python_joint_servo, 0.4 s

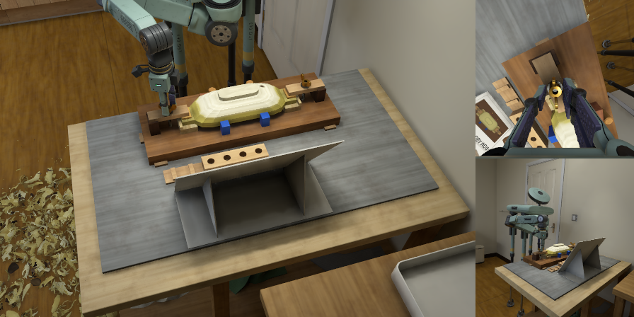R joints 108 109 -69 121 -63 97 132, 499 -247 140, 0 1 -100, -91 40 0, 30. Torso joints 581. Base. Camera 1520 -328 1120, -60 18 -78, 28 96 1
arm.servo_j([1.887, 1.901, -1.211, 2.119, -1.095, 1.688, 2.308])
arm.gripper.move(0.030)
torso.move(0.581)
base.move(0.000, 0.000, 0.000)

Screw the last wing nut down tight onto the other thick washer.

arm.servo_j([1.855, 1.831, -1.175, 2.122, -1.130, 1.759, 1.384])
arm.gripper.move(0.065)
torso.move(0.580)
